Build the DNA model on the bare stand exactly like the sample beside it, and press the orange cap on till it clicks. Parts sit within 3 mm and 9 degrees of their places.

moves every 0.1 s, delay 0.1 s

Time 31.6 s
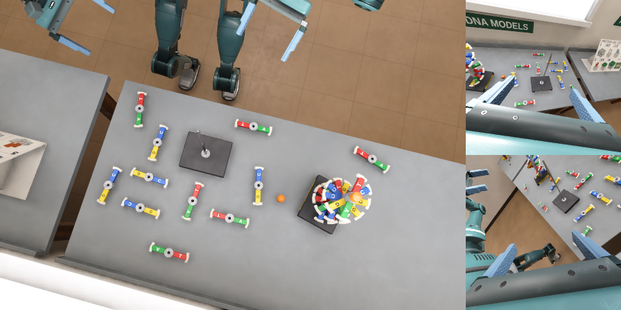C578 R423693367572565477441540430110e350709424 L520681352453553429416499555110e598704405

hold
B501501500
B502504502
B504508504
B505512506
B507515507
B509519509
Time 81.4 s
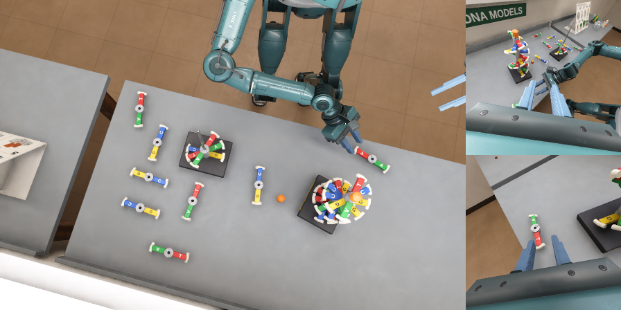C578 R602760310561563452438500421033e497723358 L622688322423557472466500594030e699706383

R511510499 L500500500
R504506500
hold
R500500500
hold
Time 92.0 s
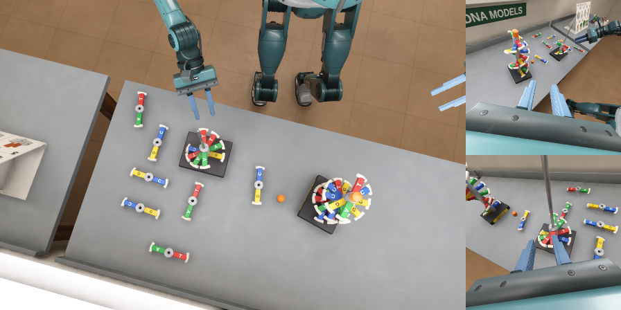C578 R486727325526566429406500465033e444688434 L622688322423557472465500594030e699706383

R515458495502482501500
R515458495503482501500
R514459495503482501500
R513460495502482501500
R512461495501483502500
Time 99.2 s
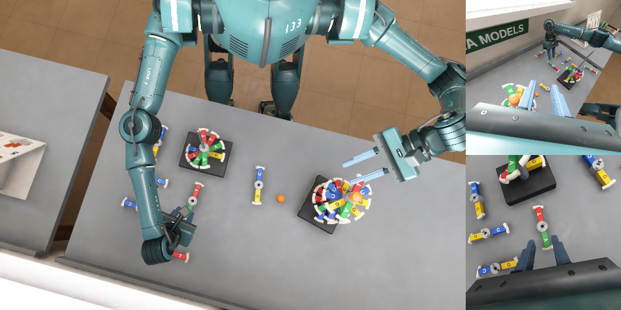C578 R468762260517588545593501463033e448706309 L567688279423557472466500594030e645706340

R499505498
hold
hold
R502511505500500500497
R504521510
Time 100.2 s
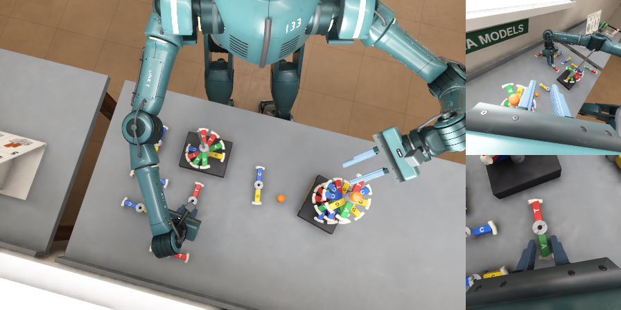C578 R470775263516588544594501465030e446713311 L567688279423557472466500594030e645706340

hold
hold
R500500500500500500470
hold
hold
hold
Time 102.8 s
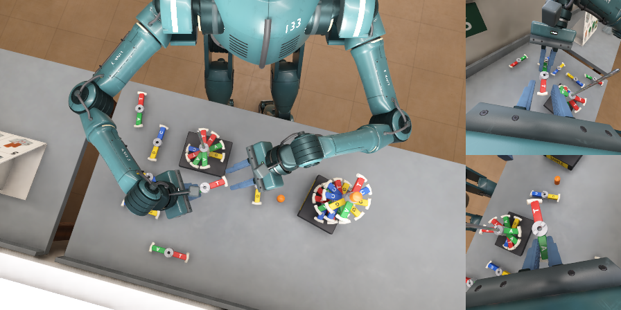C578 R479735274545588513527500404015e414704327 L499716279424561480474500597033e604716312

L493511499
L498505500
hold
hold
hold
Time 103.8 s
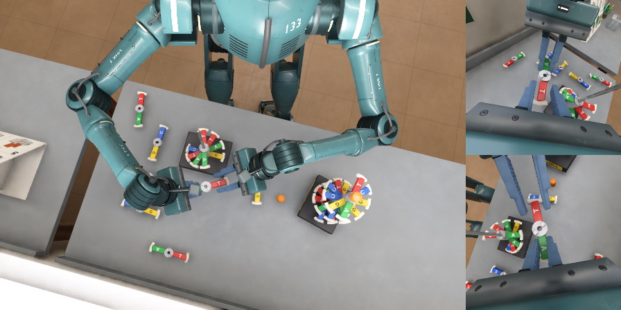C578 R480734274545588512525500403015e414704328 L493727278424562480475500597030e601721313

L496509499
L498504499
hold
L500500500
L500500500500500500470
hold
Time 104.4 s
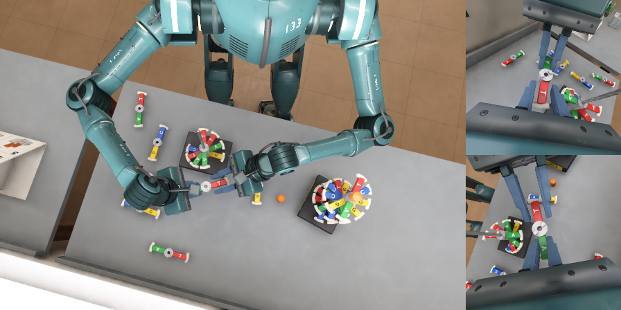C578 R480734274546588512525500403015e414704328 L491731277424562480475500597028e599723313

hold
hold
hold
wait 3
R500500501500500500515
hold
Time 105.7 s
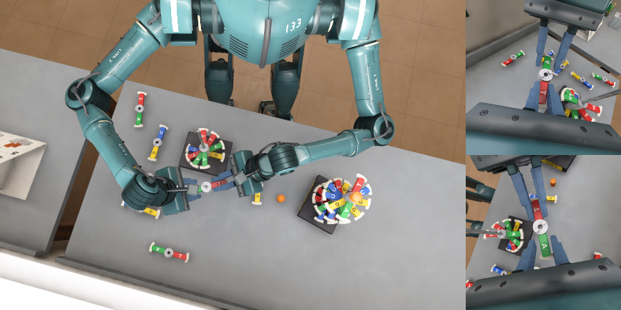C578 R476731274545588512525500403030e413703328 L491731277424562480475500597015e599723313

R465477491501507496500
R462488492501510494500
R460506495501512493500
R459520497501513493500
R458524498501514492500
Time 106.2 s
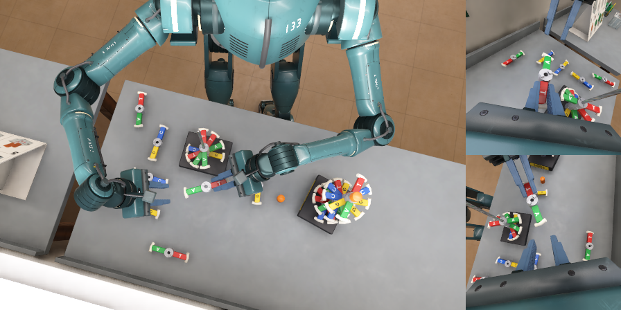C578 R458728271555584505509500400030e407702335 L491731277424562480475500597015e599723313

R459526499500514492500 L496494503500504500500
R460526499499514493500 L488483508500511500500
R459525498499514493500 L481474512500516500500
R459525498499513492500 L479472514500518500500
R461524498499512493500 L480471514500519500500
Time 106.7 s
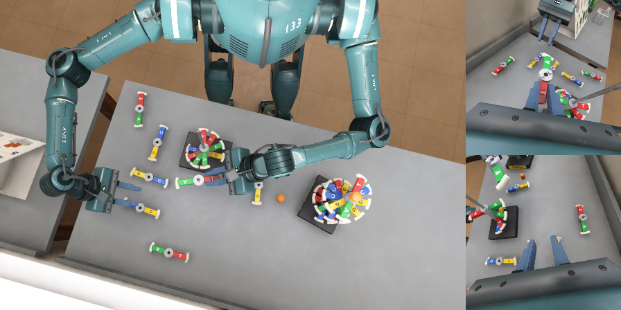C578 R433743270566574487481500402030e397707352 L485721282422562496495500600015e592717310

R466522499499511494500 L481471514500519501500
R473518499499510495500 L481471514500518501500
R479513499499507496500 L481471514500518500500
R486508499499504498500 L482471515500519500500
L484471515500519500500
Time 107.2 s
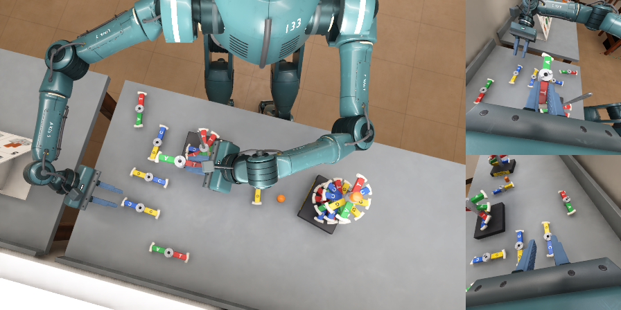C578 R420751270569568476466501406030e395709356 L476707289424562521527500596015e580709307

R499501500500501500500 L488470516500519500500
L493469517500518500500
L504474518500518500500
L519483517501518500500
L530494515501518500500
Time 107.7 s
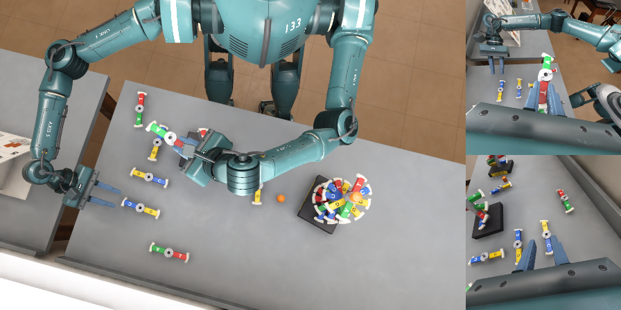C578 R419752270569568475465501406030e395709357 L475692299438562548561500579015e565696307

L534503513500519500500
L527511509500516500500
L514517505501510500500
L504516502
L501508500500501500500
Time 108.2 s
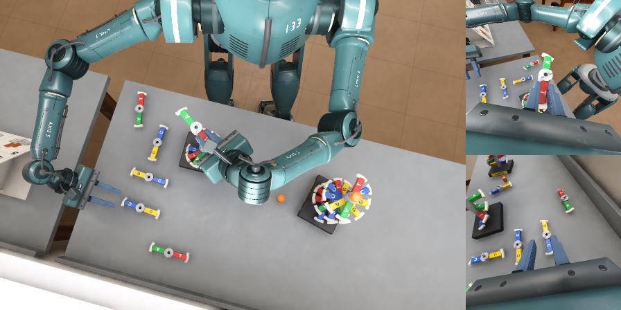C578 R419752270569568475465501406030e395709357 L486697303450561562578500563015e568699307

hold
L500500500
hold
L500502500
L501504500
L501505499
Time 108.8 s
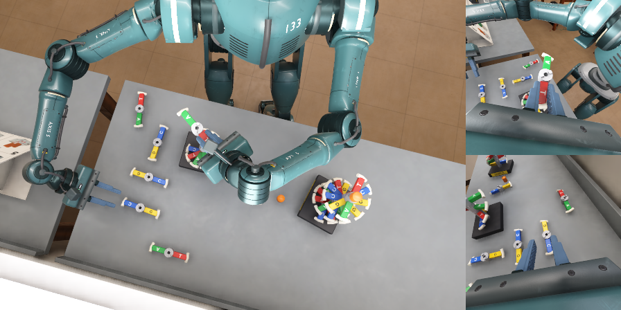C578 R420752270569568475465501406030e395709357 L486698303450561561578500563015e569700307

L501505499
L500506500
L500506501
L500506500
L500506500
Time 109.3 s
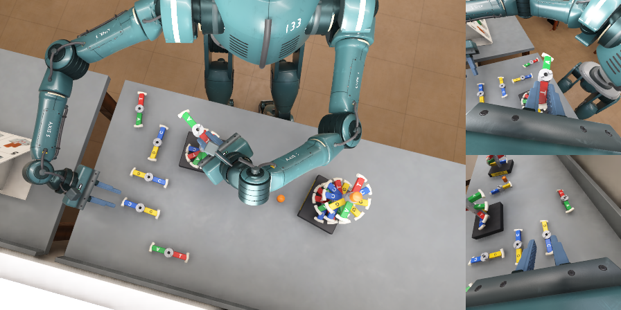C578 R420752270569568475465501406030e395709357 L486701303450561561578500563015e569703307

L500505500
hold
hold
hold
L500518499
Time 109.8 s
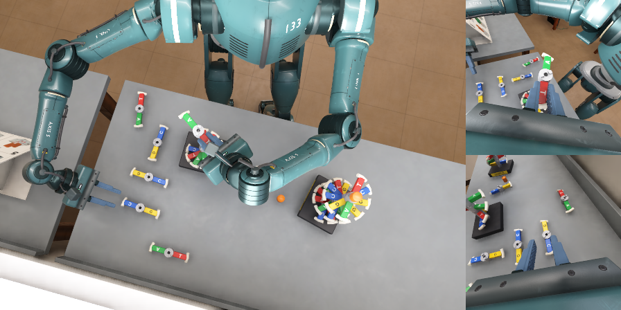C578 R419752270569568475465501406030e395709357 L486703303450561561578500563015e570704307

L500537499
L501546500500500499500
L501544500
L501544500
L501544499
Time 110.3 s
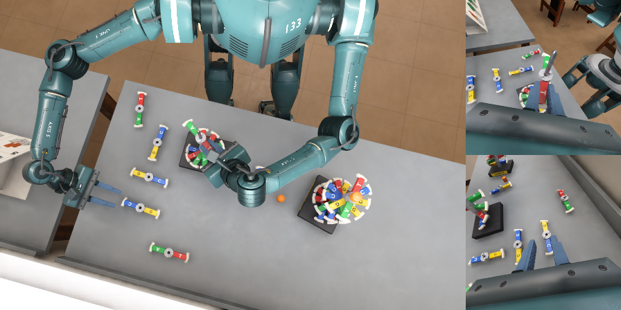C578 R419752270569568475465501406030e395709357 L486722303450561561577500563015e572714308

L501544499
L501542499
L501530500
L501516500
L501507499
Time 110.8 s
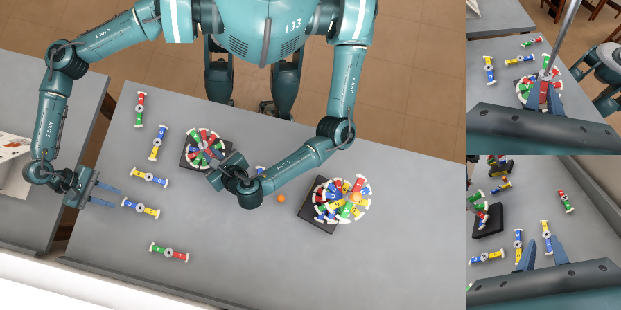C578 R419752270569568475465501406030e395709357 L486743303450561561577500564015e574724312

L501505499500501500500
L501504499
L501504499
hold
hold
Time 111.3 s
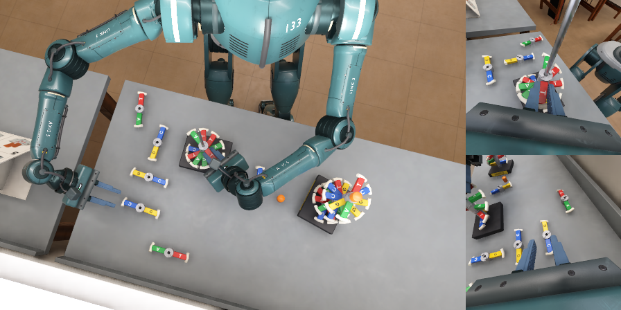C578 R419752270569568475465501406030e395709357 L486743303450560562578500563015e574725312

L500500500500500500500
hold
hold
hold
L500500500500500500500
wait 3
L500500500500500500515
hold
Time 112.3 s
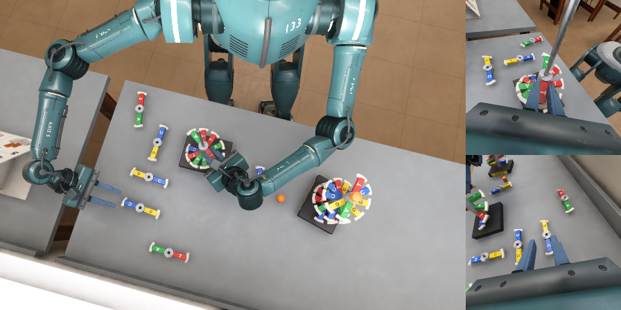C578 R420752270569568475465501406030e395709357 L486743303449560562578500563015e574725312

hold
hold
R500500500500500500503 L502497498499500499500
R501504499 L509490489
R502507499 L517482480499499499500
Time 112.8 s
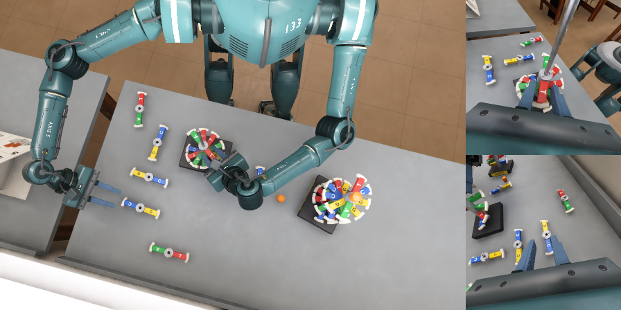C578 R420752270569568475465501406033e395709357 L486743303450560562578500563030e574725312

R502510498 L519473476500495499500
R501511498 L516464478500491500500
R501512498500499500500 L505456490500488501500
R502511498 L495452501500487501500
R502510499 L490451507501488500500
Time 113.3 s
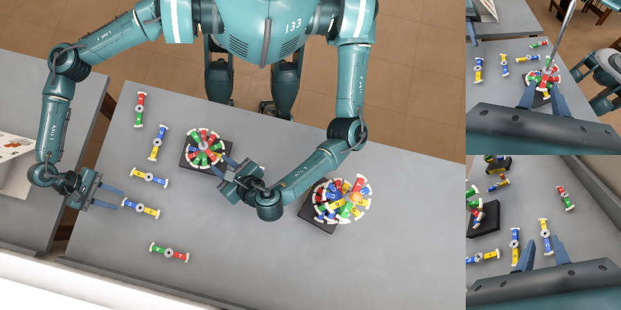C578 R420757269569568475466501406033e396711355 L494727293443561555570500572030e580717309

R501509499 L490450508501487500500
R501508499 L493451509501487501500
R501508499 L499452507500487501500
R500507499 L510454504500487501500
R500506500 L522459500501488501500
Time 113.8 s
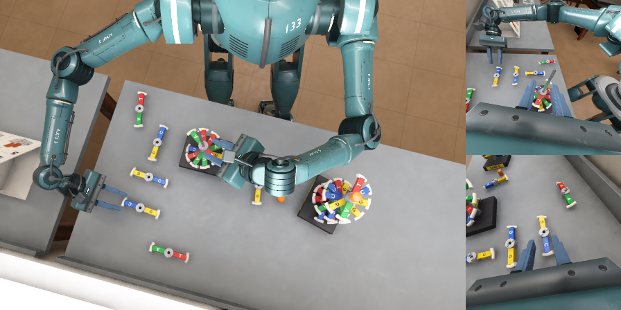C578 R421762268570568475466501406033e397713354 L490701297431561540551500586030e584707307

R500505500 L535468496501488501500
R500504500 L543476493500487501500
L546485491500487501500
R500501500 L548490490501488500500
L549495489501488500500
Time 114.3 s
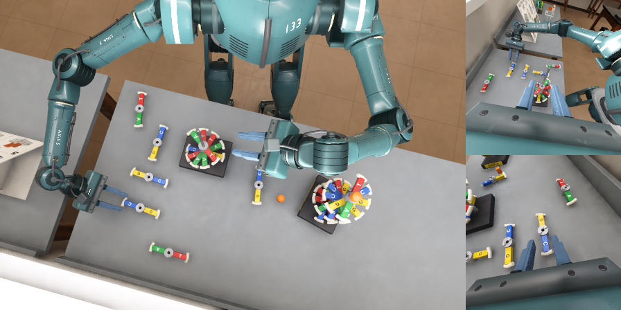C578 R421764268569568475466501406033e398714354 L509685295423559523529501596030e602702309

L549497488500488500500
L549499488500488500500
L549500488500487501500
L550500487500487501500
L550501487500488500500
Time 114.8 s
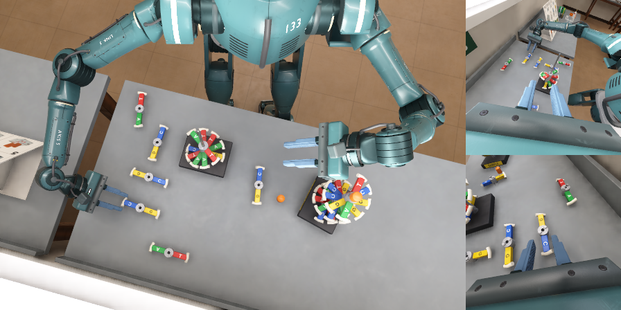C578 R421764268569568475466501406033e398714354 L535683288419558504505500600030e623704319

L549501488500488500500
L548502488500488500500
L543503489500489500500
L535506491500491500500
L522510494500493500500
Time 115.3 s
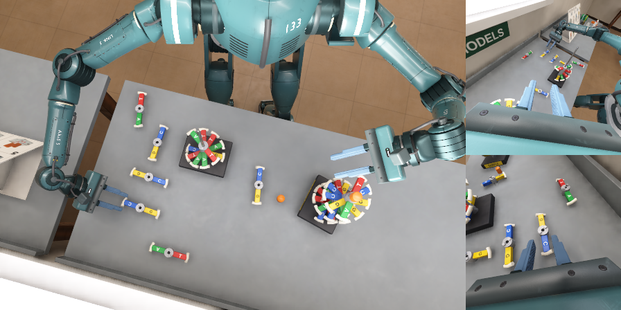C578 R421764268569568475466501406033e398714354 L563684281420557485481500598030e640705334

L512512497500495500500
hold
L501502499
hold
hold
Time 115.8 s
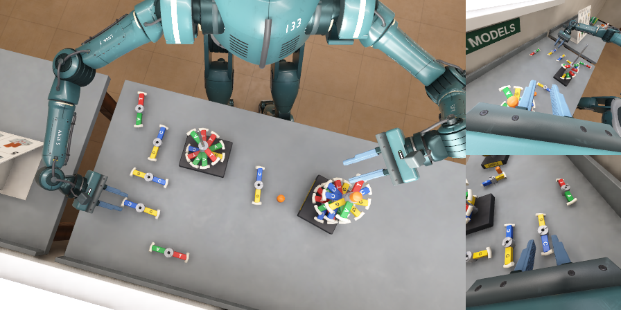C578 R421764268569568475466501406033e398714354 L567688280421557480475500597030e643707338

R505511498499500500497
R510522497
R511525497
R509519497
R507514497
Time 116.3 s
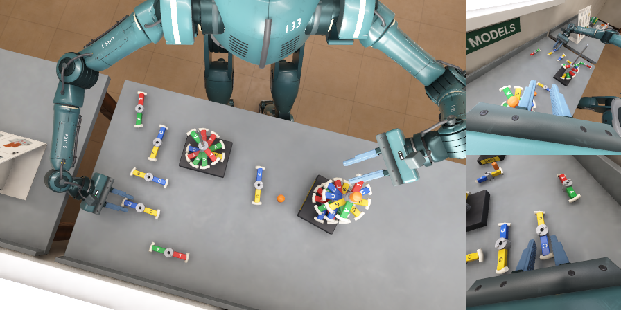C578 R424771267570567475466500406030e400717353 L567688280421557480476500597030e643707337

R504510498
hold
hold
R500500500
hold
R500500500500500500470
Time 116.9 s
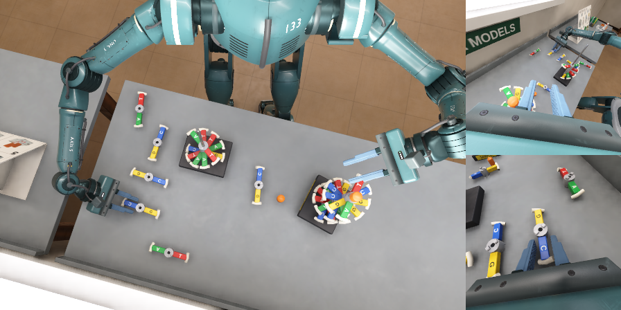C578 R426775266569567475466500406030e401719351 L567688280421557480476500597030e643706337

hold
hold
hold
R500497500
R500483500
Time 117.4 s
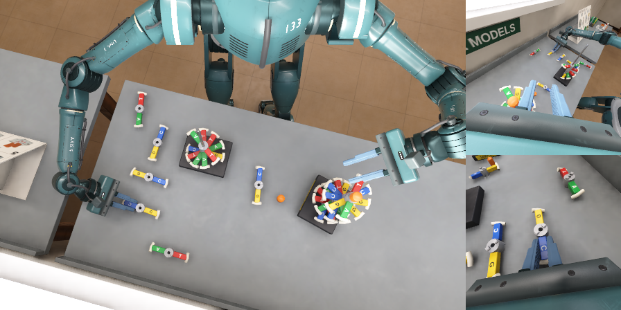C578 R426776266569567475466500406015e401719351 L567688280421557480476500597030e643707337

R501466500
R509456502500499500500 L500500501
R518453505
R525454506500499499500
R529456507500498499500
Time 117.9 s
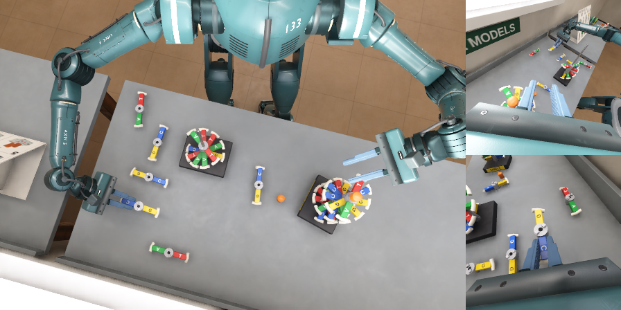C578 R430758267569568475467500406015e397713355 L567688280421557480476500597030e643707338

R531457508
R532458509
R532457510500499500500
R532458512500498500500
R530459516
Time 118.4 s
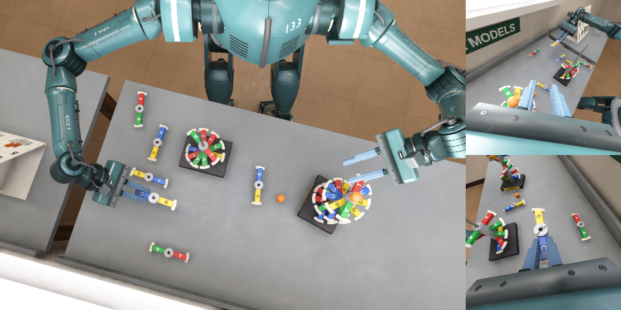C578 R448733272570568477469500405015e395705357 L567688280421557480476500597030e643707338

R529460520501498499500
R528461525 L500500500
R527463528500498499500e496488507
R525465533e495486509 Le499503500
R522468536500499500500
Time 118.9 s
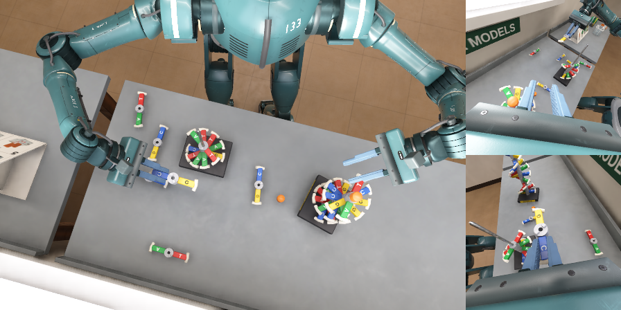C578 R462714282571567479471500404015e394701358 L567688280421557480476500597030e643706338

R521470538500498500500
R520471540
R519477538
R517484533501499499500
R511498521
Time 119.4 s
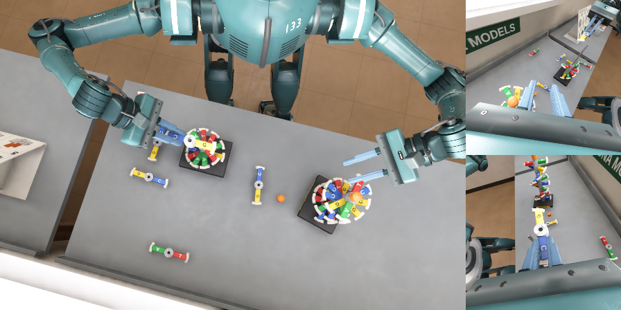C578 R474698303571567480473500404015e391695364 L567688280421557480476500597030e642707337

R505510510500499500500
R501511503500499500500
hold
hold
hold
